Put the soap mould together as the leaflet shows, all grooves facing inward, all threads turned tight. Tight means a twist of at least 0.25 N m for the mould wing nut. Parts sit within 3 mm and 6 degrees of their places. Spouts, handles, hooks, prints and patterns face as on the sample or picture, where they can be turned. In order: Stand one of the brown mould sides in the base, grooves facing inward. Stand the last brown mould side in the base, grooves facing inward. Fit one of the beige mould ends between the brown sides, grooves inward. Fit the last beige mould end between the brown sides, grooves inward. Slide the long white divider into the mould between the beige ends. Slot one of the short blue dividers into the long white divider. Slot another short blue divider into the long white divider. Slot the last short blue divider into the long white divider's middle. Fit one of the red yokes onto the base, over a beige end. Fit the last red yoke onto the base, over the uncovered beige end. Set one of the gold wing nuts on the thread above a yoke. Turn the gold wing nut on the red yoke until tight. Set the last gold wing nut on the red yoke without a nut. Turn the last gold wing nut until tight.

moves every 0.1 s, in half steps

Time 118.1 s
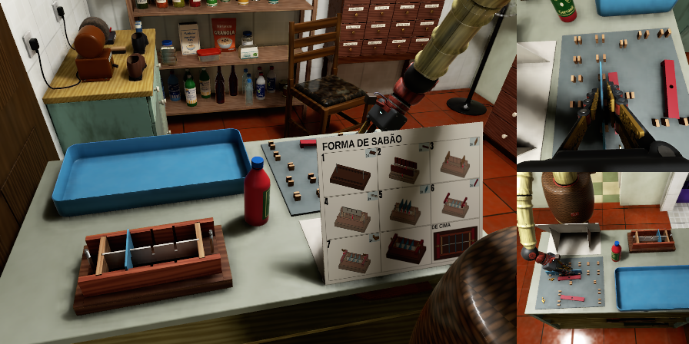C538 R561657467446583486477501597018e602519409

R501496497502500499482
R501496497
hold
hold
hold
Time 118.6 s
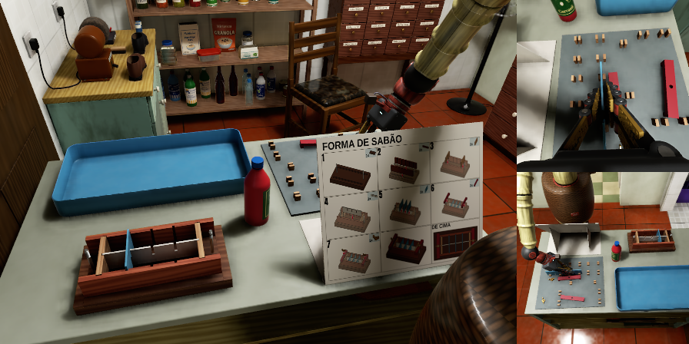C538 R562657467446583486477501597012e602519409

hold
hold
hold
hold
hold
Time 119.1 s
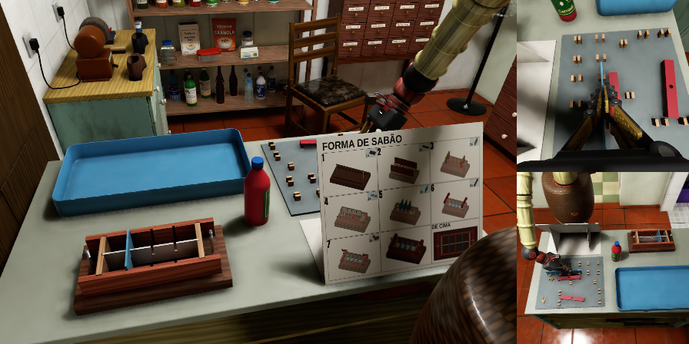C538 R562657467446583486477501597003e602519409

hold
hold
hold
hold
R499484498
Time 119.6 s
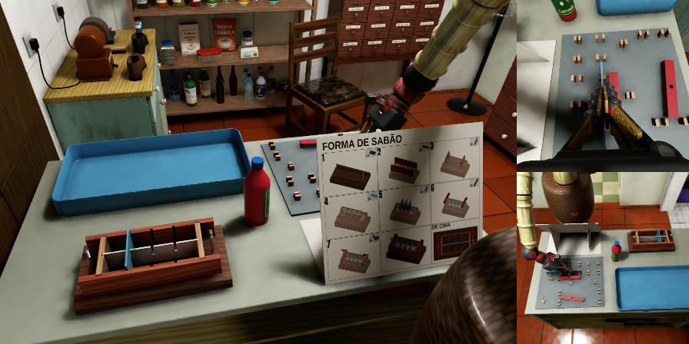C538 R562657467446583486477501597002e602519409

R499468498
R499448498
R498438497
R500438496
R499450498
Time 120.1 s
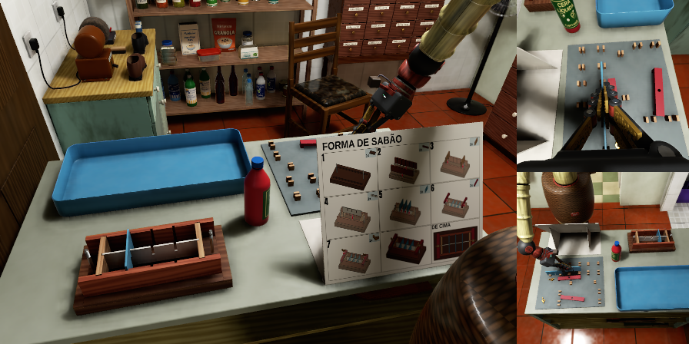C538 R561644467446583487477501597002e602510404

R499472498
R499490498
hold
hold
R495476492
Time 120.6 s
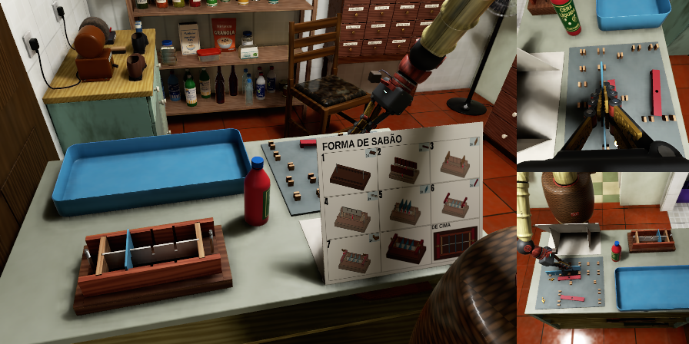C538 R561642467446583486477501597002e602508404

R486456485500502500500
R469434472500508500500
R452426457500514500500
R438424447500522500500
R432430444500528500500
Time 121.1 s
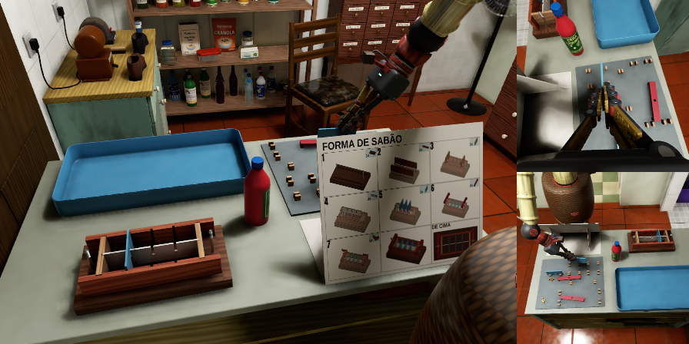C538 R550625457445583494490501599002e598493391

R430436440498532501500
R428438441498532501500
R427440439498532501500
R429442438500532500500
R429444438501534502500
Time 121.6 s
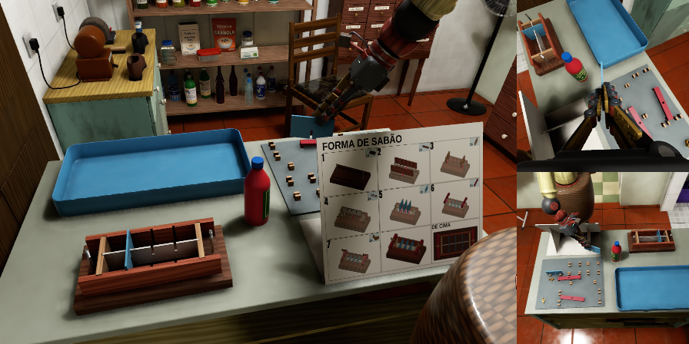C538 R532610441446584511520501598002e591476369

R429444438499534503500
R426450438498532501500
R425458436498532501500
R421470434498532501500
R420478432501532502500
